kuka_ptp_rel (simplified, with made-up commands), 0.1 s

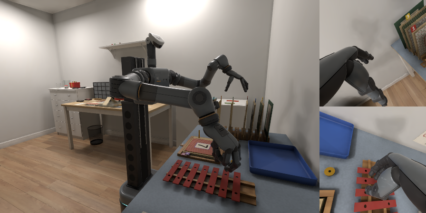R joints 34 83 -40 87 73 -57 43, 605 -521 61, -11 16 -98, 89 -43 -17, 26, tips 17 25 123, 25 68 125, 6 68 124, -13 40 67. L joints 52 49 -30 117 47 -99 54, 599 154 233, 0 0 -100, -100 0 0, 96, tips 17 13 122, 29 -106 123, 6 -107 125, -18 -107 121. Torso joints 576. Base. Camera 655 -1051 348, -46 87 -19, 89 46 -3

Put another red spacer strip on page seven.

R: PTP_REL {A1 0.64, A2 -1.12, A3 0.08, A4 -2.27, A5 1.02, A6 1.36, A7 -5.80}
R: GRIP(26.7)
